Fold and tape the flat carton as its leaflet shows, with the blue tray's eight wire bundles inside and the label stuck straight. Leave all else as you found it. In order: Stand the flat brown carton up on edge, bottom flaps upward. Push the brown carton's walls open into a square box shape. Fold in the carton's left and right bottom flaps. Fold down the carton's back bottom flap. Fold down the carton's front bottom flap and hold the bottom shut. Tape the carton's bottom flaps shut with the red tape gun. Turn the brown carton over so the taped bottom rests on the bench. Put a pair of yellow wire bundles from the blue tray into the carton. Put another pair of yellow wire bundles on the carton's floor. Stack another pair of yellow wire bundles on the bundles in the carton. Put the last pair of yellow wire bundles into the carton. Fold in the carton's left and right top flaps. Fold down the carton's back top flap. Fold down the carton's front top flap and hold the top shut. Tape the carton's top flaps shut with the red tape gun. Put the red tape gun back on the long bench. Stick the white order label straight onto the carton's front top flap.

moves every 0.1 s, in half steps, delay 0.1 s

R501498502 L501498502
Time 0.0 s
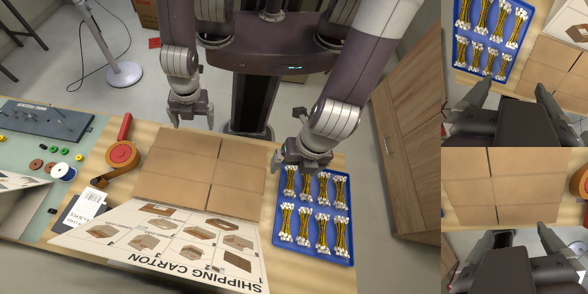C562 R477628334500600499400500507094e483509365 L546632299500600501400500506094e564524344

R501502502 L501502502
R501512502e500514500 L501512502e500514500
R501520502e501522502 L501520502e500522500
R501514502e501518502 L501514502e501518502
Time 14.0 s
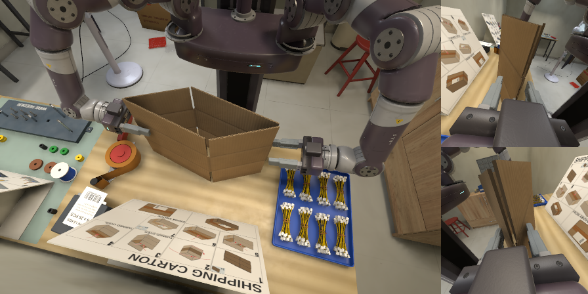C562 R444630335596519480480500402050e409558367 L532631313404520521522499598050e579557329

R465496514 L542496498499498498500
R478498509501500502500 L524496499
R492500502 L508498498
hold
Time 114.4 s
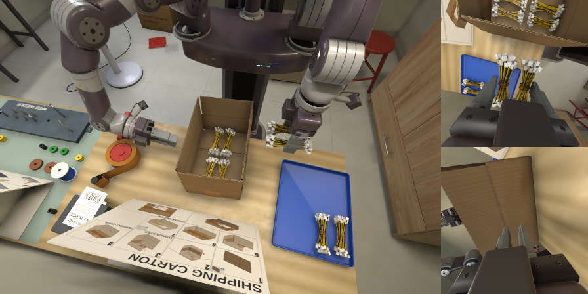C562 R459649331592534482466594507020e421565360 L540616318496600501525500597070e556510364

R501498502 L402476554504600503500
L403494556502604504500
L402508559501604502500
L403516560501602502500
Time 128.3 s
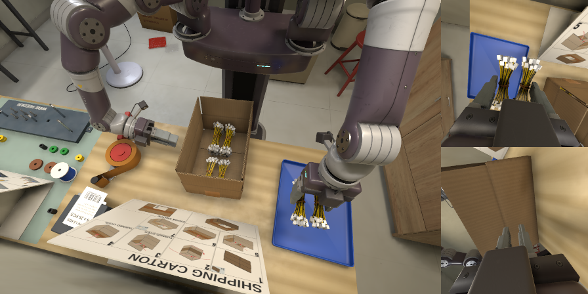C562 R459649331592534482466594507020e421565360 L549626278498599486402501521070e558528340

L410440548501498502500
L409446551
L408460553
L405476560503498501500
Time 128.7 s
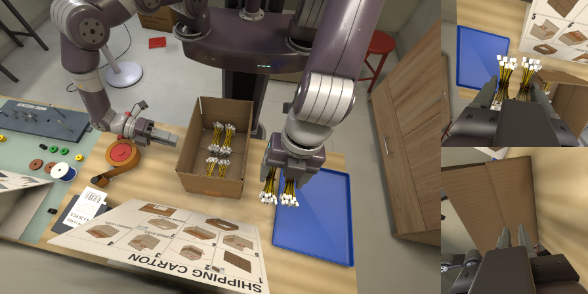C562 R459649331592534482466594507020e421565360 L529614288498599486402501520070e550519350

L404494562
L405506564501498502500
L406516566
L410518566
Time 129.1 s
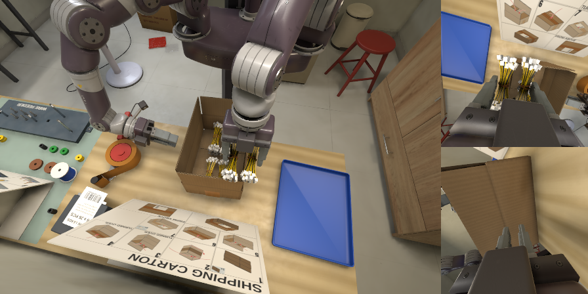C562 R458649331592534482466594507020e421565360 L508613301499599486402501519070e540517357

L427516555501498502500
L446512540
L473506521
L493500508
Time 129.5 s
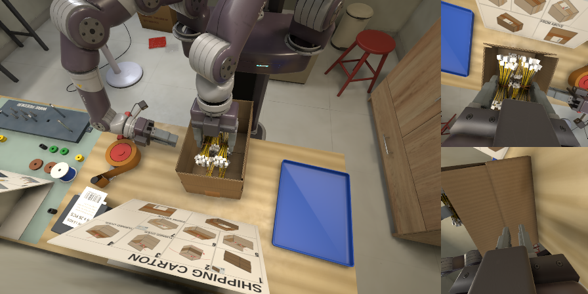C562 R458649331592534482466594507020e421565360 L493617311499599486402501518070e532519361

hold
hold
L501528502
L499560503500502500500
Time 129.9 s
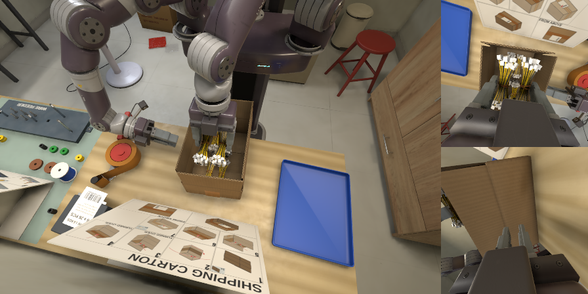C562 R459649331592534482466594507020e421565360 L493617311498599486402500518070e531519362

L498582501
L501598502499502503500
L501604502
L504602503
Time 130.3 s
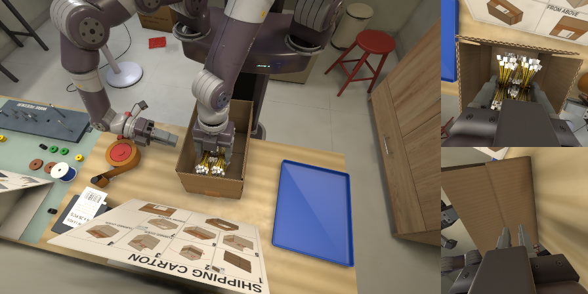C562 R458649331592534482466594507020e421565360 L493637311498599487402500519070e526528356

L504590503
L501570502
L501550502
L503532501498500501510
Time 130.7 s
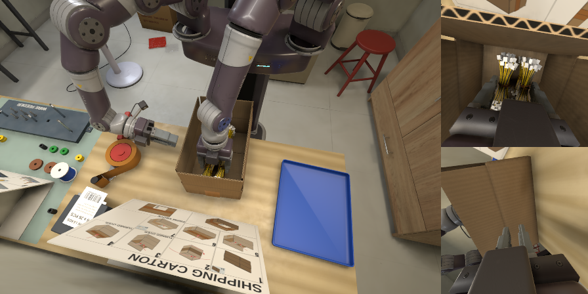C562 R458649331592534482466594507020e421565360 L493656311498599487402500519070e521541350

L503514501
L504502503500500500500
hold
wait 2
L501468502
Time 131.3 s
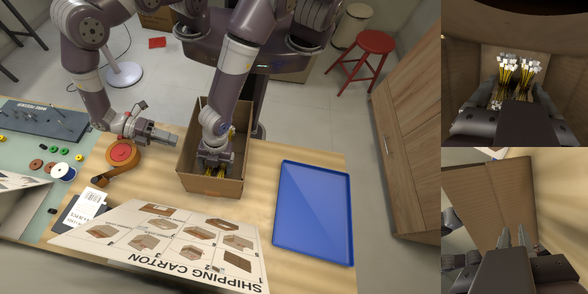C562 R458649331592534482466594507020e421565360 L493659311498599487402500519080e520544349

L501434502
L503406501
L503392501
L503384501
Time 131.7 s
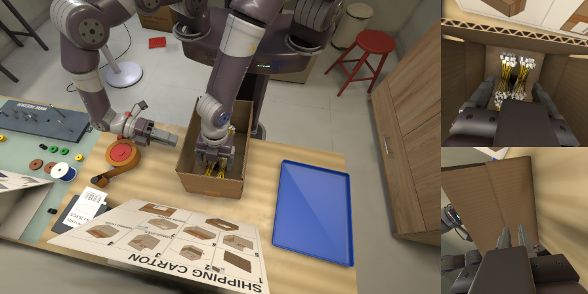C562 R458649331592534482466594507020e421565360 L493647311497599486402500519080e523535352

L501384502
L495386496499498503500
L482394483493498508500
L446416454480492526500
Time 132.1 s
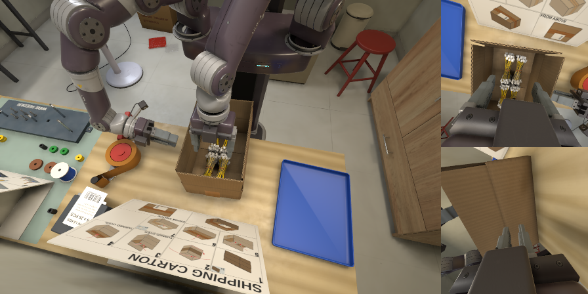C562 R458649331592534482466594507020e421566360 L492622311496599486402499519080e530521360

L413442426469486544500
L403442411463486554500
L407428409459486556503
L417412413456488553500
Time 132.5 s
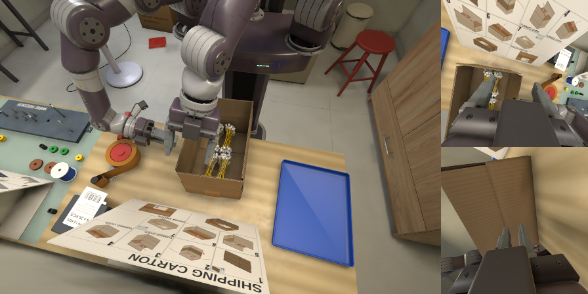C562 R458649331592534482466594507020e421566360 L476607296472589465404475513080e531519361

L429402418454492549500
L445406434460494544500
L458414450466496538500
R503496501498500501500 L466416457469496535500
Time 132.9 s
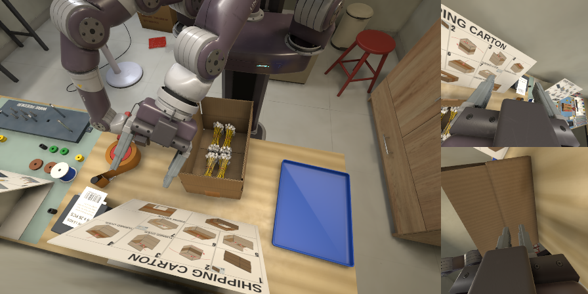C562 R458649331592534482466594507020e421565360 L460589278448560439417448519083e531522361

R501486502484494504500 L476410459467494536500
R501474502470488507500 L483402459465494537500
R500466500460486510497 L490394460461498534503
R498456501448482514500 L499386460451508528500
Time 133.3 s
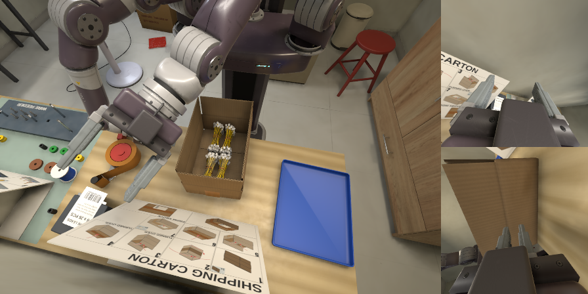C562 R458646331592535482464593495020e421563361 L453569268439529427432434531083e531526360

R498450501440478516500 L504382461439518514500
R498448501438476515500 L505396479430528496500
R498446501436474516496 L507418496425538483500
R498446501436476516500 L516450512429546472500
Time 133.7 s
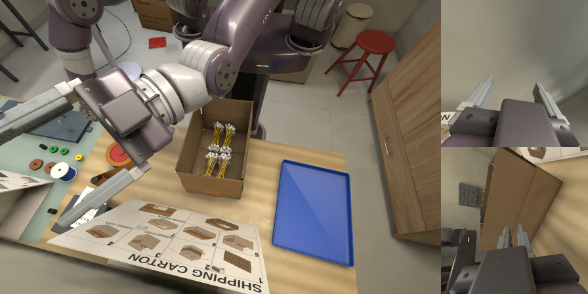C562 R458636331591538481458577451017e423552363 L453546261428492431444448565086e533529355

R500448500438476515500 L529488521437548463503
R501446502439476517500 L547530525446550454500
R508440502440482518496 L564566527455550445505
R525426505443492521500 L581592525466548441500
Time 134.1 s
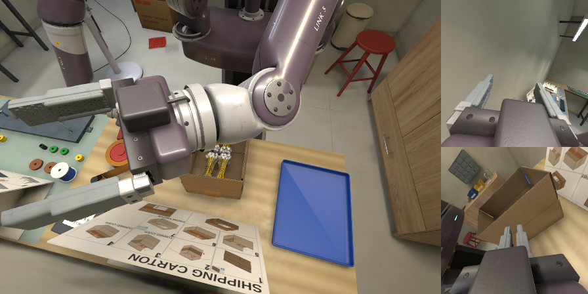C562 R457624331589541479463538415013e426541367 L458542264406490467467499594089e540532345

R546416510452504521500 L594606523478542437500
R567418515475522518500e535446531 L602608521488536439500e534592471
R579420517494536514492 L607606518495530439500
R582424518506544515500 L620616518500528432500
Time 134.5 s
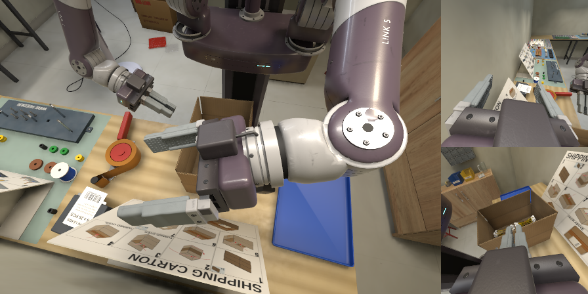C562 R466608332581544462457503410008e437521377 L476562268404528496503523597091e549539337

R579430521507544512500 L622602517504524435500
R564444518506536508500 L619586516505522436500
R543462513505526504500 L611574513507518440503
R520480508 L589556509507512449500
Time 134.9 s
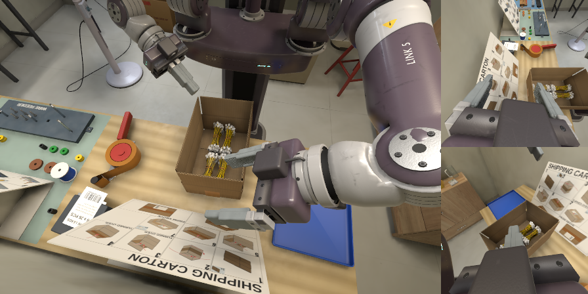C562 R482593336561553441431500428000e461502398 L501584272428569513531514594091e553546332

L561536508506508460500
L531518506
L509506504501502493500e498512496
L505498504
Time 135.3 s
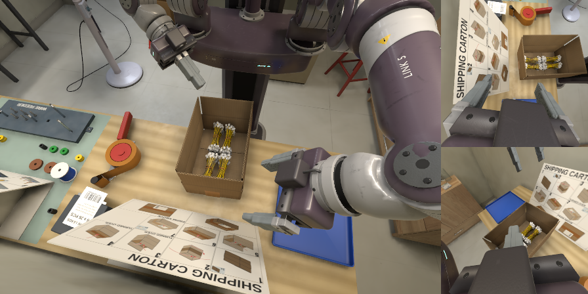C562 R485591337558554438427500432000e465500403 L515593273451584521539500592094e554548329

hold
hold
hold
hold
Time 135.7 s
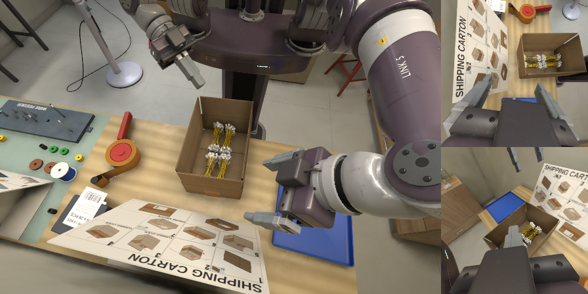C562 R485591337558553438427500432000e466501404 L515593274451585521539500592094e554549329

L499498503
hold
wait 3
L500500504
hold
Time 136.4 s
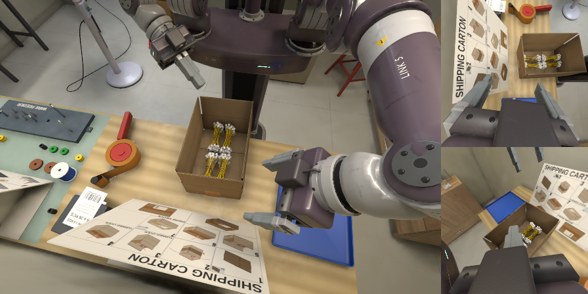C562 R485591337558553438427500432000e465501404 L515593273452585521539500592094e554549329

hold
hold
B498496502
B495486508
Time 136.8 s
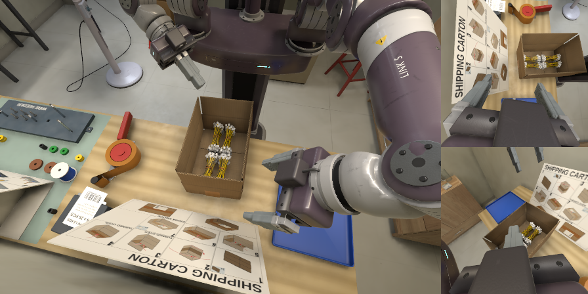C562 R485591337558554438427500432000e465501404 L515593274451585521539500592094e554549329

B491474515
B487462521
B483453526
B482447530
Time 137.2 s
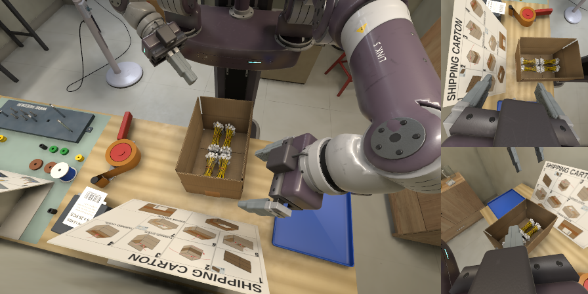C562 R478591342561554442431500428000e457501407 L511593280450585519535500594094e548549337

B481442533
L502500499 B480441533
B480444531
B482448529
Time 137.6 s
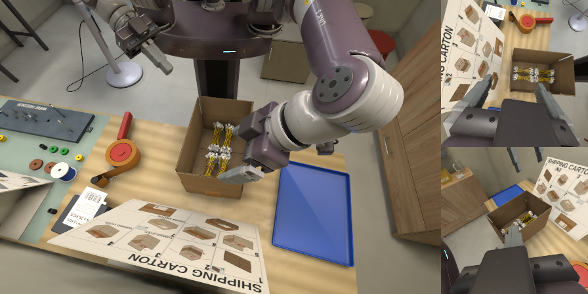C562 R462591351566553448438500422000e436501414 L502593293449585513525500597094e533549352

B485456525
B488465520
B492476514
B496488507
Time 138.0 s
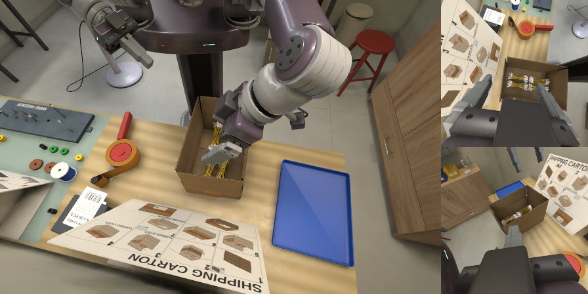C562 R450591357570553453444500417000e418501417 L493593302448585510518500598094e521549363

hold
hold
hold
hold
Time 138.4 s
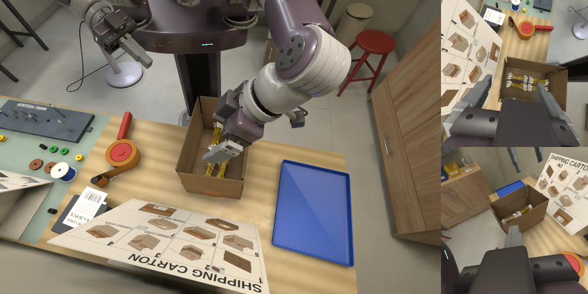C562 R450591357570554453444500417000e416501418 L494593302448585509517500598094e519549365

hold
hold
hold
hold
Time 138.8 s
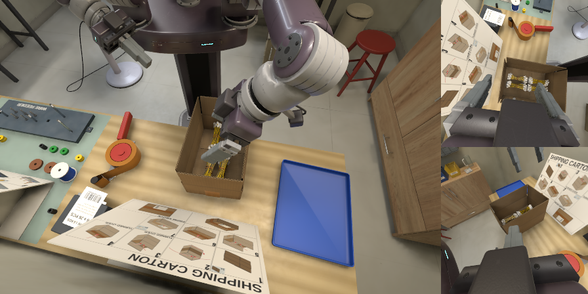C562 R450591357570553453444500417000e416501418 L493593302448585509517500598094e519549365

R501500502 L501500502
R499510503e499512498 L499510503e500512500
R499526503e500528500 L499524503e500528500
R501540502e499540498 L499538503e500542500
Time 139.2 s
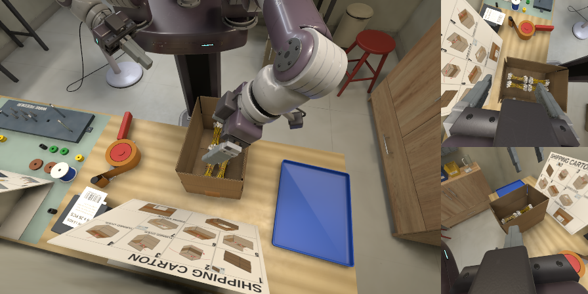C562 R450593357570554453444500417000e416501417 L494595302448585509517500598094e519550365

R501548502e497546490 L499548503e500546500
R499550503e496546488 L501550502e500546500
R499544503e499544494 L501544502e500544500
R501538502e500540500 L500538504e500542500
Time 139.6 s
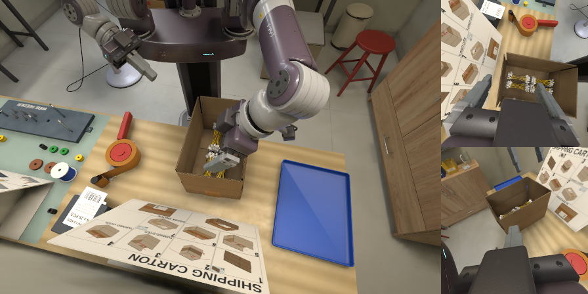C562 R450604357570554453444500417000e415511416 L494606302448585509517500598094e519559365

R501538502e501540502 L500536504e500542500
R499536503e502540504 L499536503e499542498
R499528503e502538512 L499530503e501542497
R501514502e504524512 L501514502e501528497
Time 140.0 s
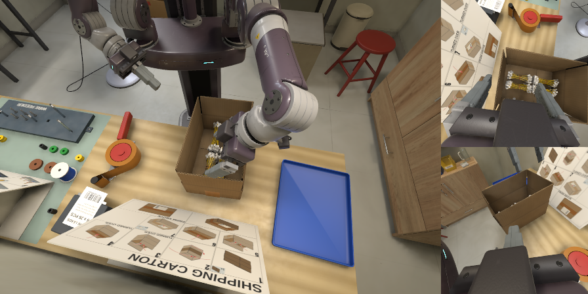C562 R450612357570554453444500417000e415520416 L494615302448585509517500598094e519568365

hold
hold
R499500503
L499500503
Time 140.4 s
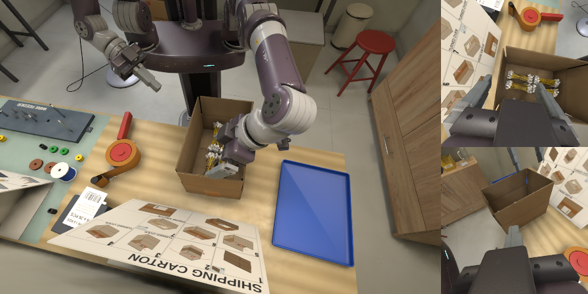C562 R450613357570553453444500417000e416523418 L494615302448585509517500598094e519571365

hold
R520500503501502502500
R548502504502506504500e520502525
R574504506504512507500
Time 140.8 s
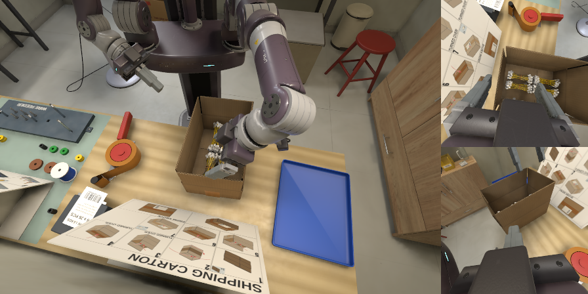C562 R453614357569554453443500418000e417523419 L493615302448585509517500598094e519571365

R591502509505514509500
R598504514502516508500
R600504517501518506500
R594506523502518504500
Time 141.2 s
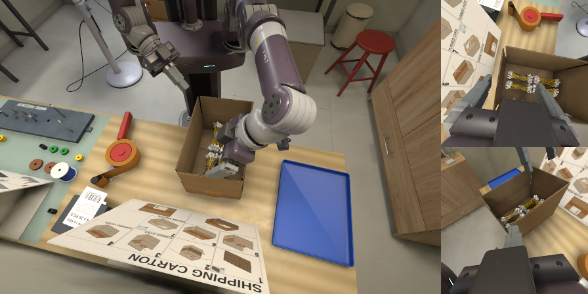C562 R473615359561559446434499425000e422524425 L494616302448585509517500598094e519572365

R589508527502516504500
R588514526502514504500e552506479
R591528522505514504500
R588544512506510506500 L503512501
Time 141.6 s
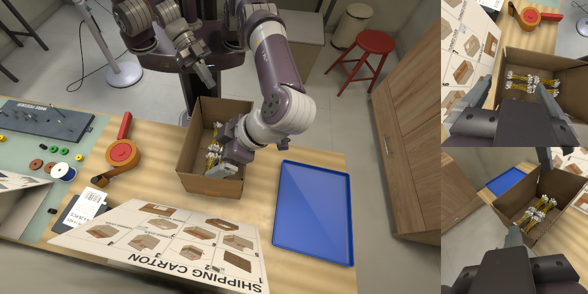C562 R493617364552562441425500433000e429526424 L494615302448585509517500598094e519572365

R580560501508504507500 L505538497
R561562488507500505500 L504552495
R539552479 L501552497
R517534482 L498540501
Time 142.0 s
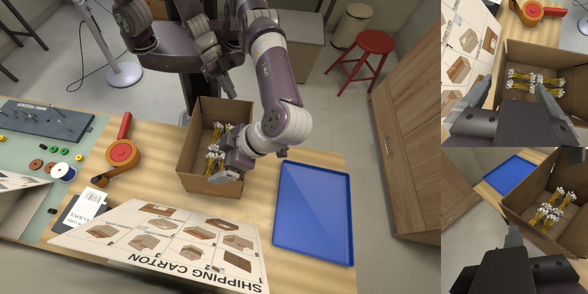C562 R509630363547567443423500436000e449532415 L495624301448585510518500598094e519574364

R505514493 L499518503
R500502500
R499498503500500500500
R498498501
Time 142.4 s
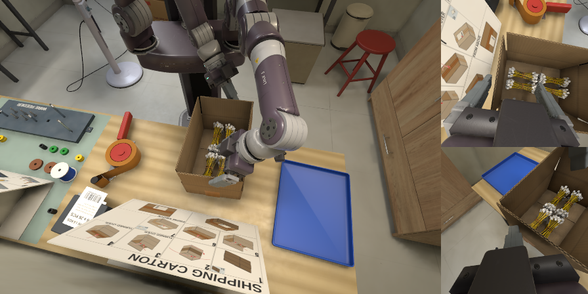C562 R510633361548567443423500436000e453535412 L495628301448585509517500598094e519576364

hold
hold
hold
R496498502 L496496502
hold
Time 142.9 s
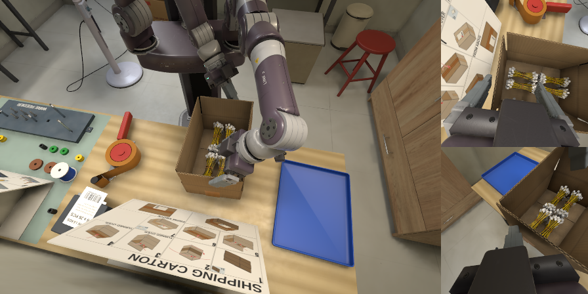C562 R510633361547567443423500436000e453535412 L495628301448585509517500598094e519576364

L496498502
hold
hold
R494498485500502500500 L501498515
R490498469 L502496529499502498500
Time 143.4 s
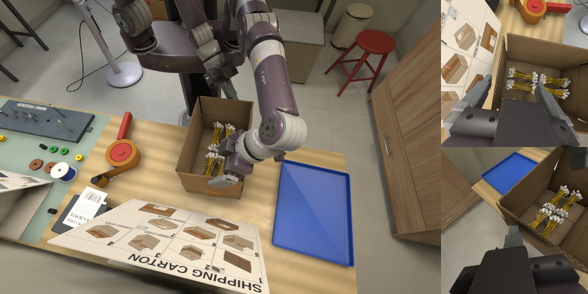C562 R510633361547567443423500436000e453535412 L495628301448585509517500598094e519576364

R489502463503506501500 L504494537500502496500
R489506458503512501500 L506498545501502493500
R488512443501516502500 L511510560505502493500
R501498497500500500510 L499500498500500500500
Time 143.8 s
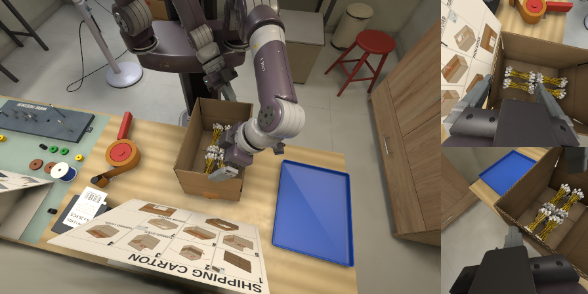C562 R509633358547569445423501436000e452535410 L494626304449586505516504599094e519570369

R501498497500502500505
hold
hold
hold
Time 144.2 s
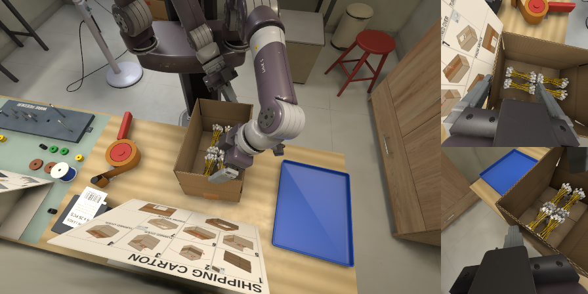C562 R510633358547570446424501435000e452535410 L494627303448585504516505599094e519570369

hold
R498500505 L500498513
R500500513 L502498521
R500500518 L502500526
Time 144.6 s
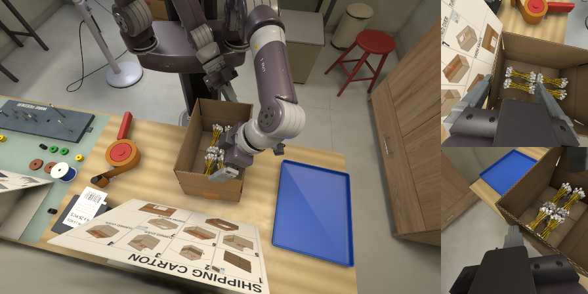C562 R510633358547569445423501436000e452535411 L494626304448585504516505599094e519569370

R502498517 L504500520
R501498511 L505502504507504501500
R500498504497500499500 L509506491512506501500
R501498502495500498500 L523506483509508500500
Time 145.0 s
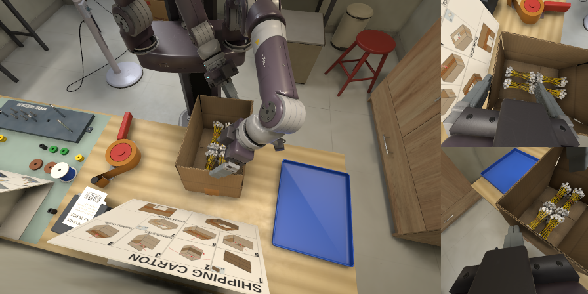C562 R510633362547569445423501436000e453535412 L495627306448585506517503599094e519569370

R502496504492502498500 L536502483502510499500
L537500489500510500500
L531498495500508500500
L528498497
